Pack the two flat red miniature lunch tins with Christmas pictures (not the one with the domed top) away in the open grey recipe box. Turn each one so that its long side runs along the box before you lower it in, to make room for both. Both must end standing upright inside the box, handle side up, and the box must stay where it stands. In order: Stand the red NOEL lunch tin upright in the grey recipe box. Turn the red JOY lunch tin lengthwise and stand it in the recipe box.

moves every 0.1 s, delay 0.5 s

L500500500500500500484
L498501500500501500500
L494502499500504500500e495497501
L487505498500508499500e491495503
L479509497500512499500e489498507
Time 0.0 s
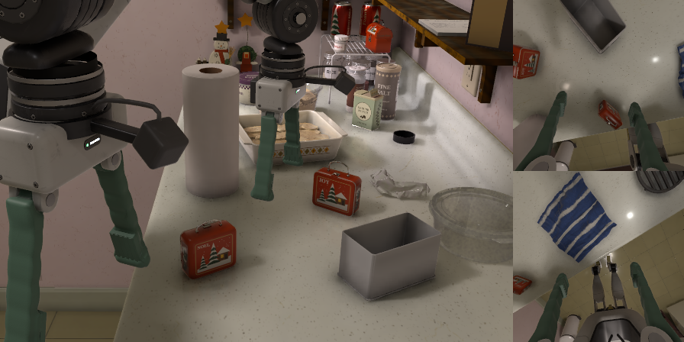C525 R463580351500600500463500407124e410493298 L506604463500600500463500407124e453510511

L474511497499516500500e489504512
L472512497499518500500
L471512496499518499500
L470513496499518499500
L471512496499518500500
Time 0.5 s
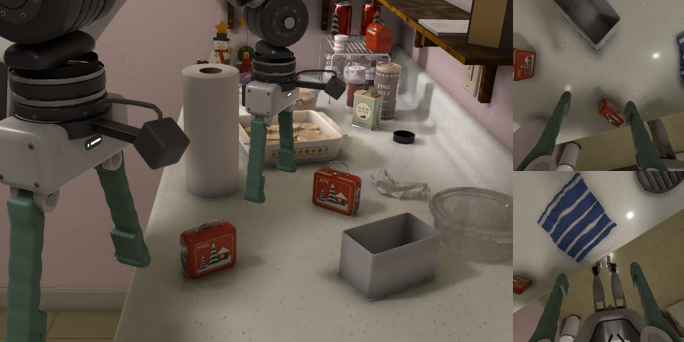C525 R463580351500600500463500407124e410493298 L502605462501600500455501411108e451509512

L474511496499516500500
L480509497499512500500
L488506499500508501500
L494502500500504501500
L498500499
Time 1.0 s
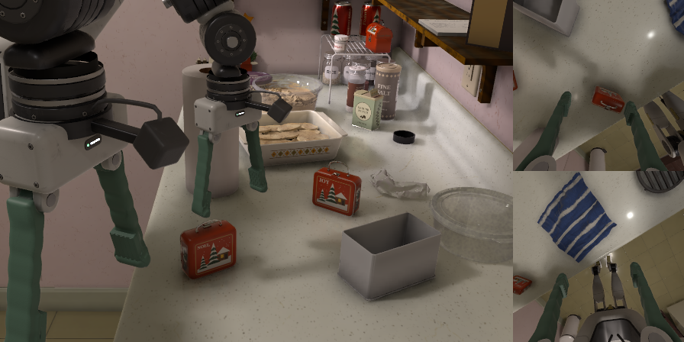C525 R463580352500600500463500407124e410493298 L486612460503600498427501431108e445514519

hold
L500500500
hold
L500503500
L500507499
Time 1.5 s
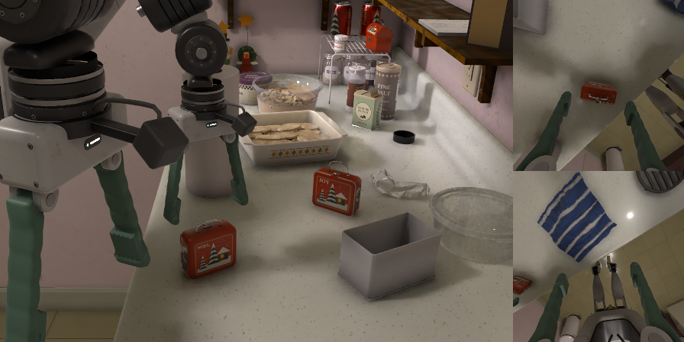C525 R463580351500600500463500407124e410493298 L478616459502600497417500445108e443517523

L500513499
L500518499500501500500
L501521500
L501521500
L500518499
L500514499
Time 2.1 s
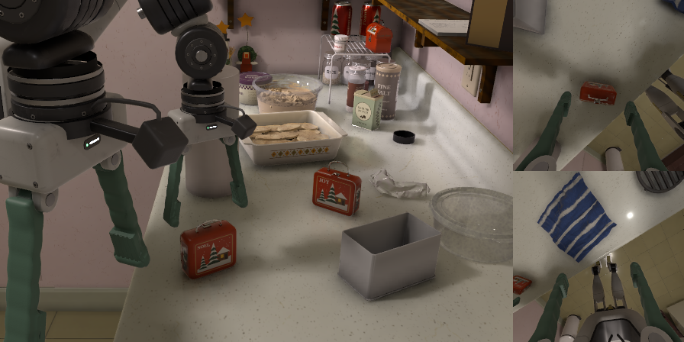C525 R463580351500600500463500407124e410493298 L478617459502600497417500444108e444518523

L500508500
hold
L500500500
L500500500500500500476
hold
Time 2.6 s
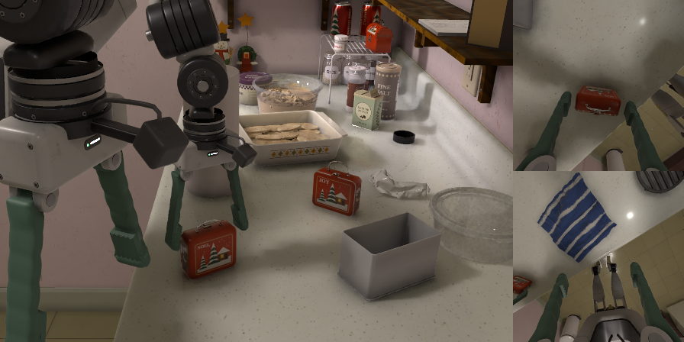C525 R463580352500600500463500407124e410493298 L478628458502600497416500445108e450522522

hold
hold
hold
hold
hold
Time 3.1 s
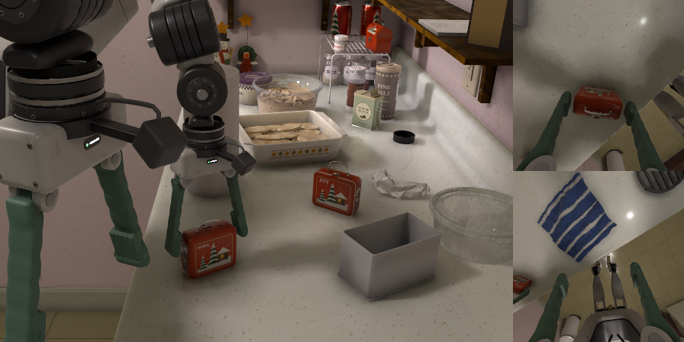C525 R463580351500600500463500407124e410493298 L478630458502600497416500445106e451523522

L500495500
L500488500
L501475499
L502461500
L509456500
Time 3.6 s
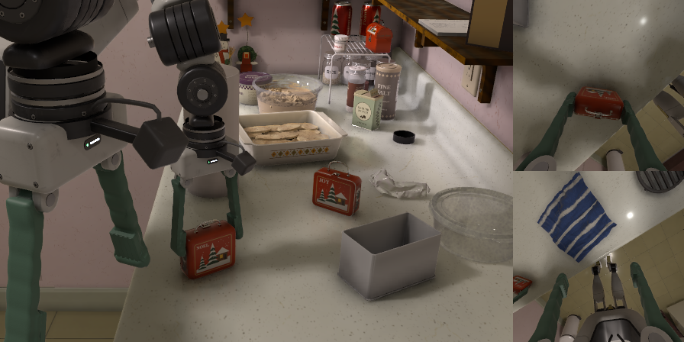C525 R463580351500600500463500407124e410493298 L478630458502600497416500445088e451523522

L520459498
L532470497
L543484495500501500500
L550494495
L551499496500501499500
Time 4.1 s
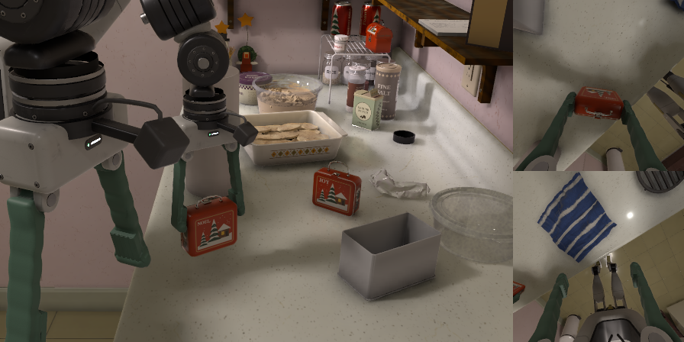C525 R463580351500600500463500407124e410493298 L479616458502600497416500445088e445518523

L551500496500502498500
L550500496
L550500496500501499500
L551501496500501499500e528503470
L552501496500501499500e530511473
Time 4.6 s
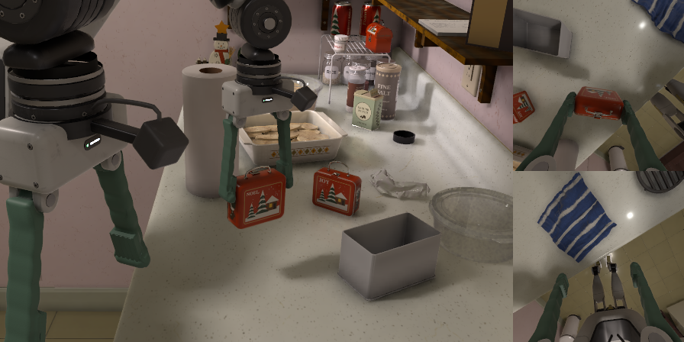C525 R463580351500600500463500407124e410493298 L501605456500600497416499446088e449507512

L552501496500501498500e530513471
L548501496500501499500e528514470
L544500496500501499500e526514469
L534502497
L522503498
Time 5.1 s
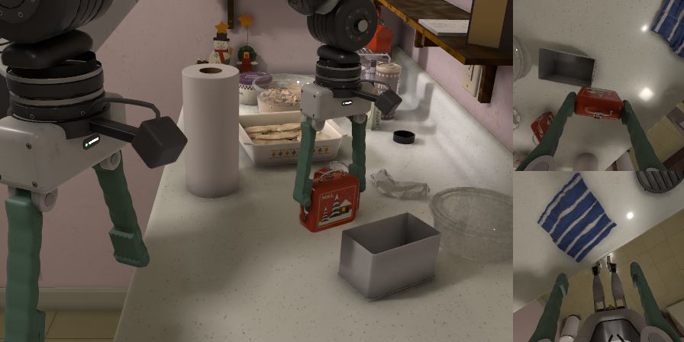C525 R463580351500600500463500407124e410493298 L529605454501600497414499449088e464506495

L511503500
L504501501
hold
hold
L500501500
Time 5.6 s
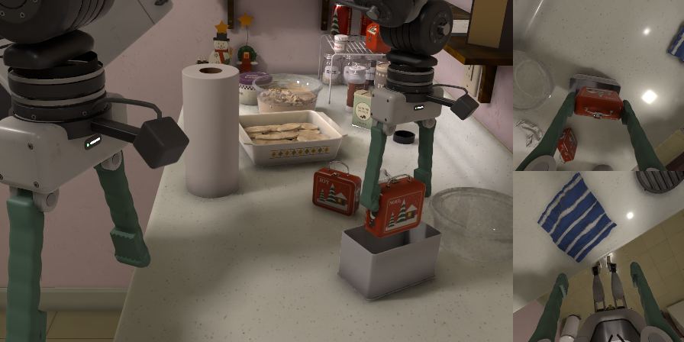C525 R463580351500600500463500407124e410492298 L550605452501600496413499450088e479513478

L501507500500501500500
L501514500
L501520500e506513507
L501523501e507517509
L500527500e507517509
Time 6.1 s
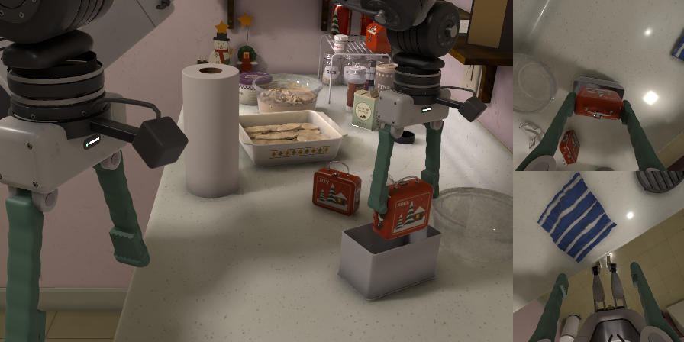C525 R463580352500600500463500407124e410492298 L554606452502600497413500450088e481514475

L500530499
L501527498
L500523498
L500516499
L500511500500500500510
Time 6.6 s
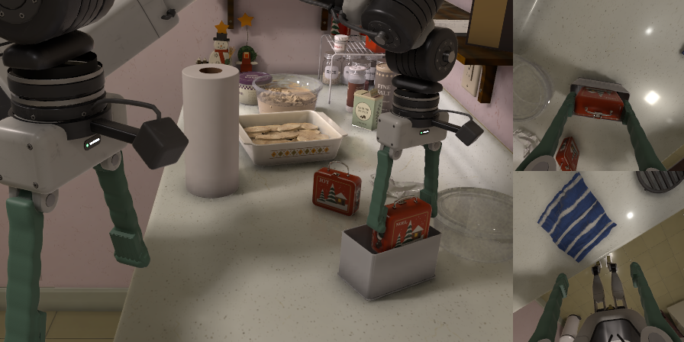C525 R463580351500600500463500407124e410493298 L554616452501600497413500451088e483519478

L500505501500500500508
hold
L500500500
hold
hold
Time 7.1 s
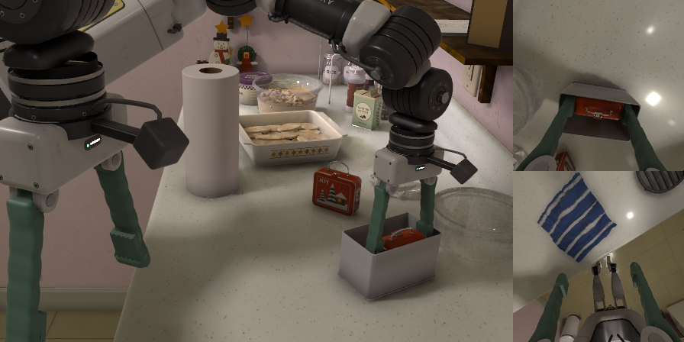C525 R463580351500600500463500407124e410493298 L554628452501600497413500451088e486526480

L500492500
L500482500
L500468500
L499460502500501500515
L497464509500505500500
L496475517500509500500
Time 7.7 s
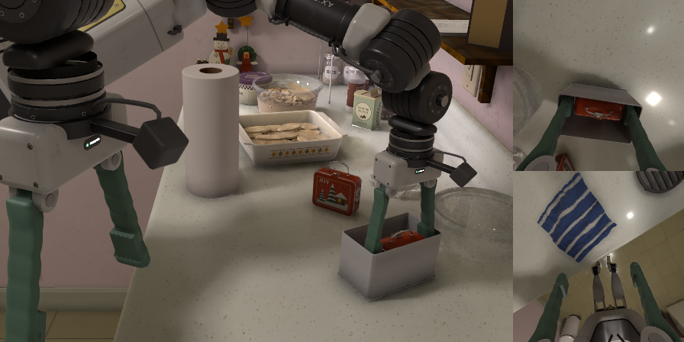C525 R463580351500600500463500407124e410493298 L554629452501600497413500451096e486527480

L494487527499513500500
L492496534499516500500
L491501538499518500500
L491501538499519500500
L491500538499519500500
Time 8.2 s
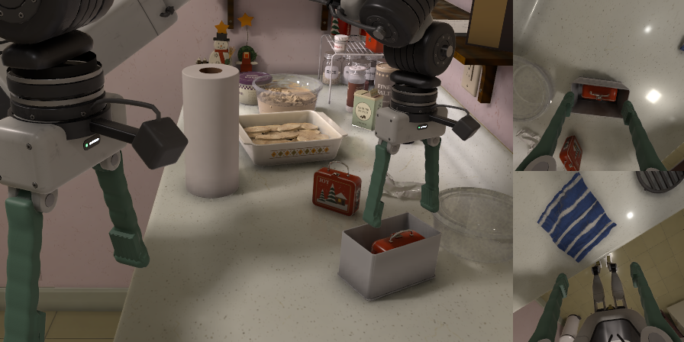C525 R463580351500600500463500407124e410492298 L553611455502600497410500456102e482518479

L491499538500519500500
L491500538499519500500
L491500538499518500500
L491500538499518500500
L491500538500519500500
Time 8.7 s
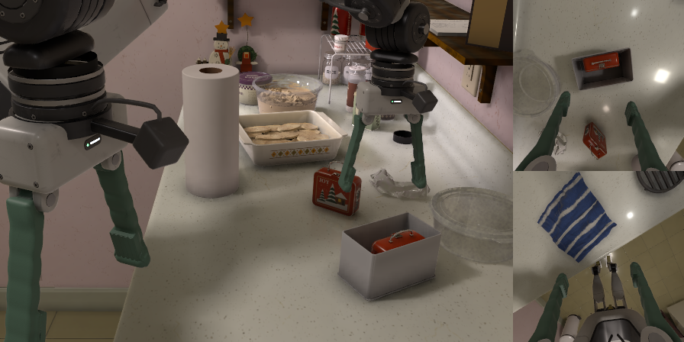C525 R463580352500600500463500407124e410493298 L549610474501600493401500487111e475515489

L491500538500519500500
L491501537499519500500
L491505534499517501500
L493509530500515501500
L495510522500511500500
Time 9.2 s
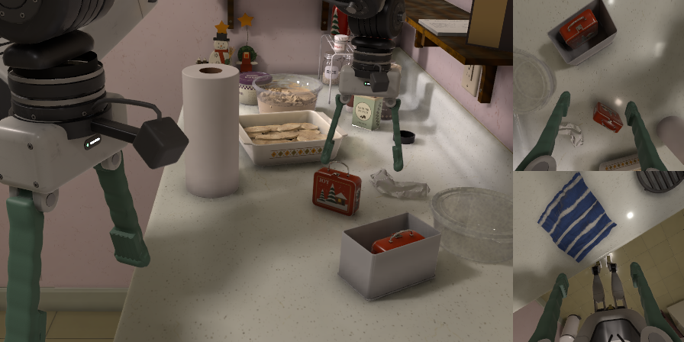C525 R463580352500600500463500407124e410493298 L543609495498600491403500523111e470514497

L497510513500506500500
L499505505501503500500
hold
hold
L500500500
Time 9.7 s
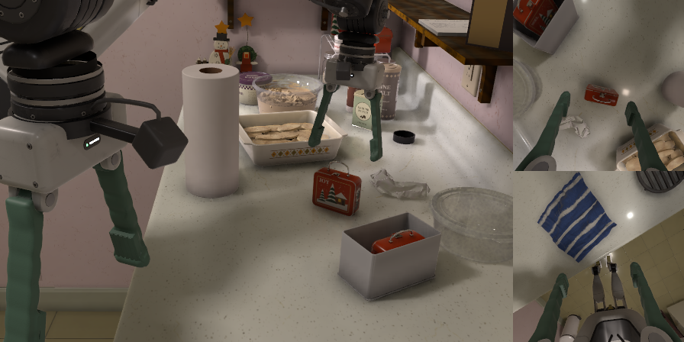C525 R463580352500600500463500407124e410493298 L539612514494599491415500553111e469515499

L500501500
L499505500
L499510499
L498517498
L498523497
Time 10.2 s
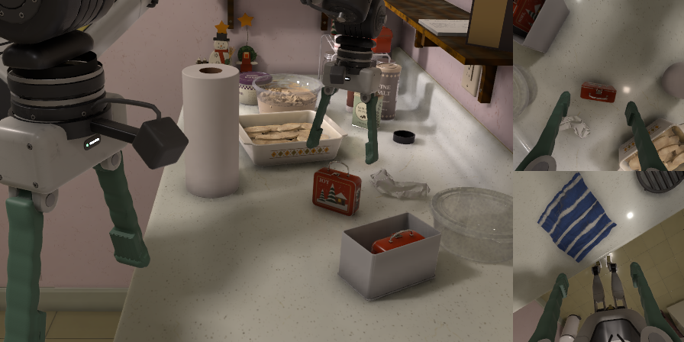C525 R463580351500600500463500407124e410492298 L538614516494599492417500556111e469516500

L498525498
L498524498
L499519498
L499513499500500500475
L500507499
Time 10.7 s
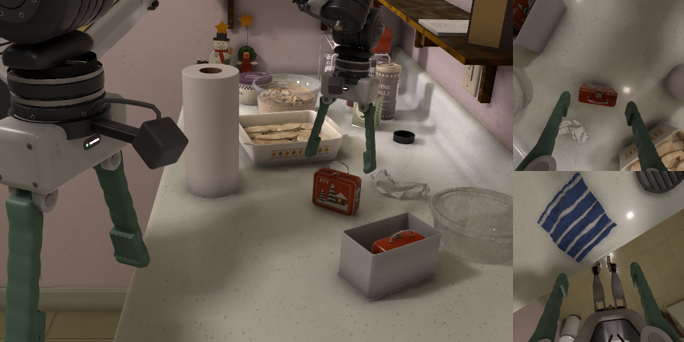C525 R463580351500600500463500407124e410493298 L537618515494599492417500556111e469518502

hold
L500500500
hold
hold
L500498500
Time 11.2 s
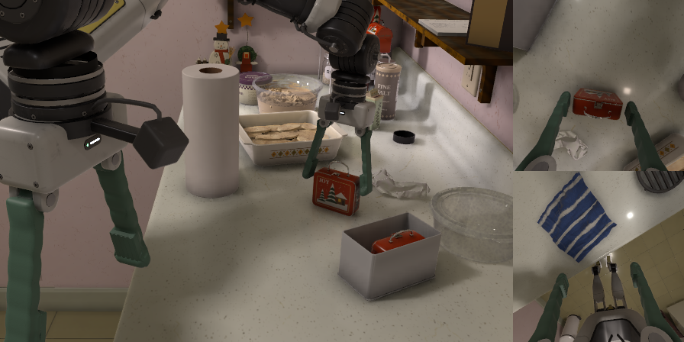C525 R463580351500600500463500407124e410493298 L537630514494599492417499556106e470523505

L500491500
L500482499
L500467498500499500500
L501455494500497500500
L504454483500491500500
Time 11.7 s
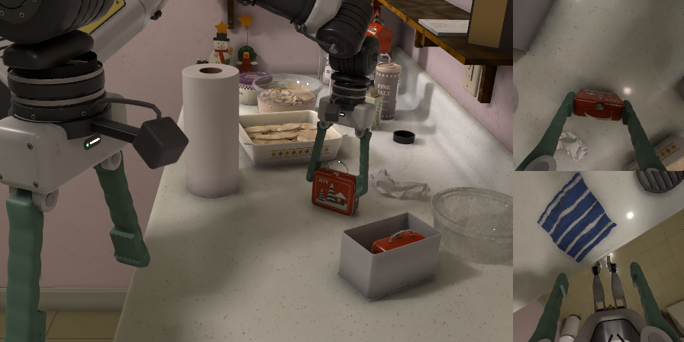C525 R463580351500600500463500407124e410493298 L537630514494599492417500556092e470523505

L506463471500483501500
L509478460500477501500
L511491452500473501500
L512498449499470500500
L512500449499470500500
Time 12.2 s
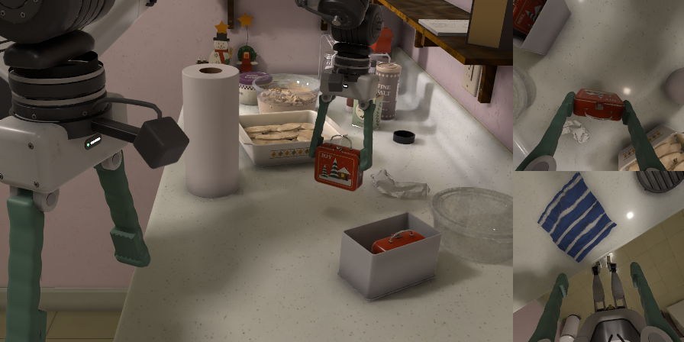C525 R463580352500600500463500407124e410492298 L537614512495599491415500553092e468516502

L511500449499470500500
L511500448500470500500
L511500451499472500500
L510500457499475500500
L507502469499482499500
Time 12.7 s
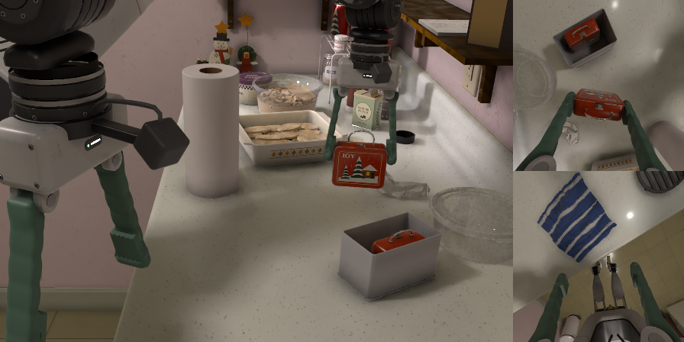C525 R463580351500600500463500407124e410493298 L543605488499600490400500506092e468512497

L504503482499489499500
L502502493499495500500
hold
L500500500
hold
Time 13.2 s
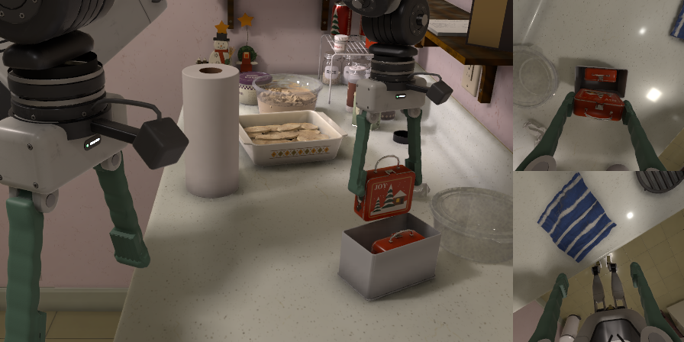C525 R463580351500600500463500407124e410492298 L549606462504600491410500456092e474515491

L500500500
L499503501
L499506501
L500507501500499500500
L500507500
L500508500
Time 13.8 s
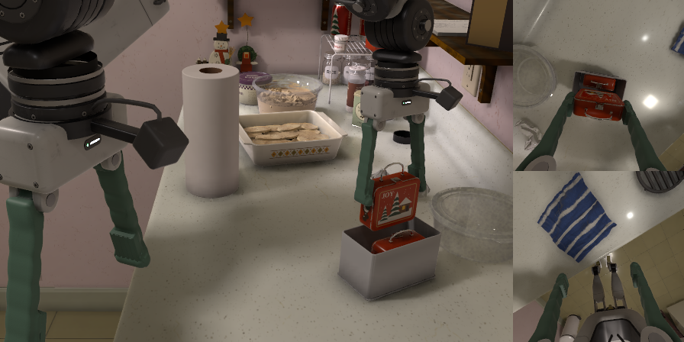C525 R463580351500600500463500407124e410493298 L550606458505599491413500450092e476515489

L500508500
L500505499
hold
L500500500
hold
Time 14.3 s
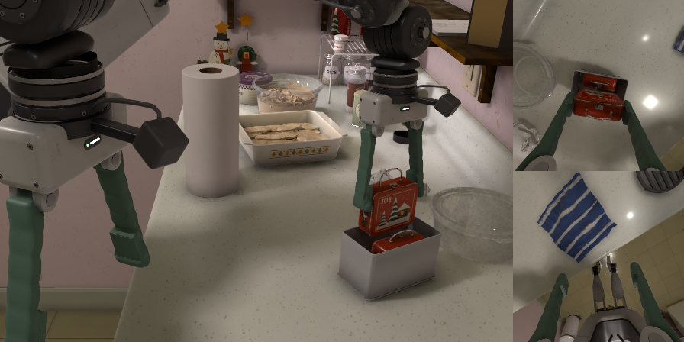C525 R463580352500600500463500407124e410493298 L550609459505599491414500450092e476517490

L500501500
L500508500
L500517500
L500525500
L500528500
L500527500
L500522500
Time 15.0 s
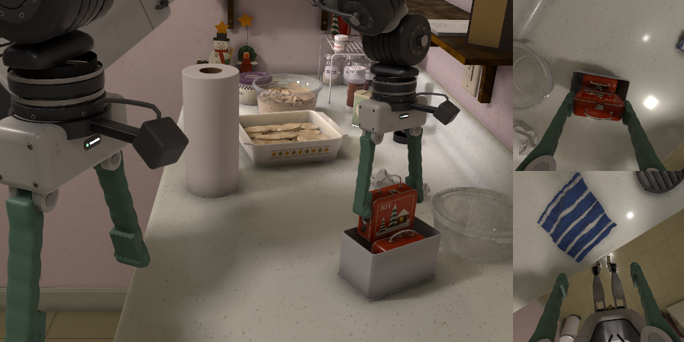C525 R463580351500600500463500407124e410493298 L550612459505599491414500450092e477518491

L500515501
L500509500500500500510
L500504500500500500507
hold
hold
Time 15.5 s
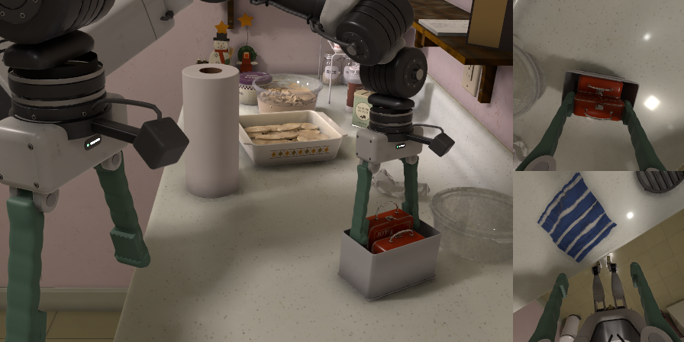C525 R463580352500600500463500407124e410493298 L550625459505599491414500450092e479524492

hold
hold
L500493500
L500484500
L500470500
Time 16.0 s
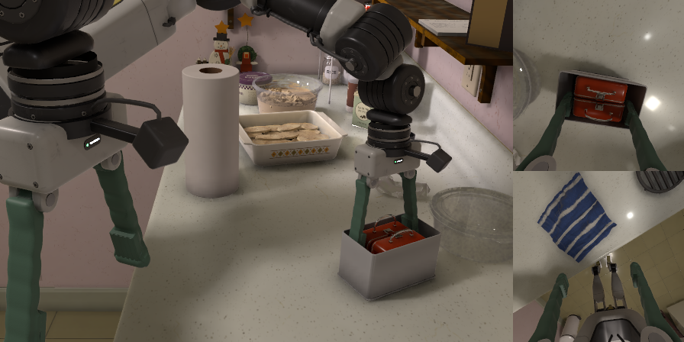C525 R463580351500600500463500407124e410492298 L550630459505599491414500450099e480526493

L500460500500500500513e492484497
L500454499
L500457499
L500467500
L500481500
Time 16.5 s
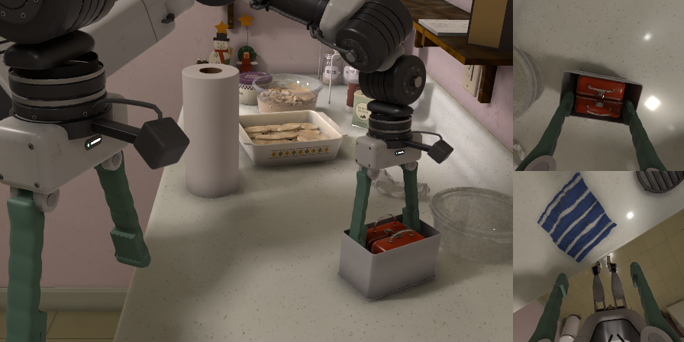C525 R463580352500600500463500407124e410493298 L550625459505599491414500450099e479525493

L500492500
hold
hold
hold
hold
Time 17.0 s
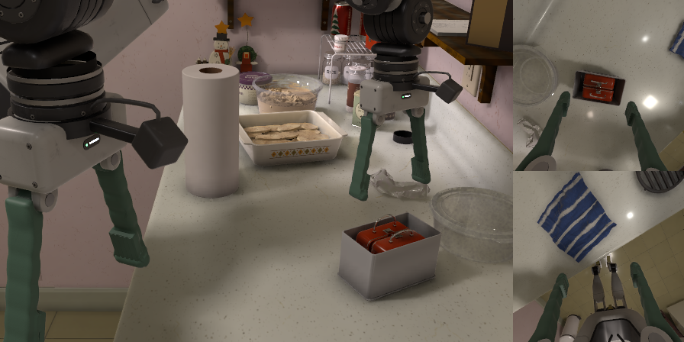C525 R463580351500600500463500407124e410493298 L550603459505599491414500450112e475515489

hold
hold
hold
hold
hold
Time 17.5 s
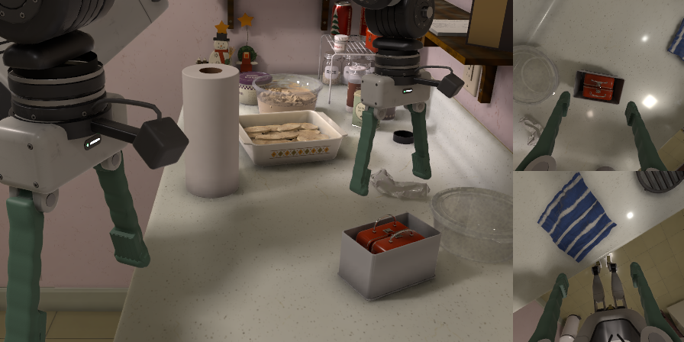C525 R463580351500600500463500407124e410493298 L550602459505599491414500450112e475514488

hold
hold
hold
hold
hold
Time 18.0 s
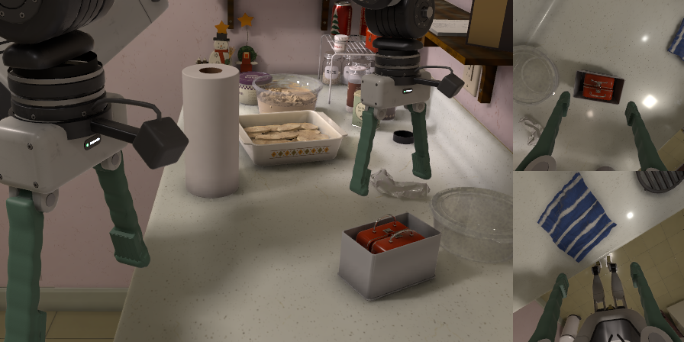C525 R463580351500600500463500407124e410493298 L550602459505599491414500450112e475514488

done
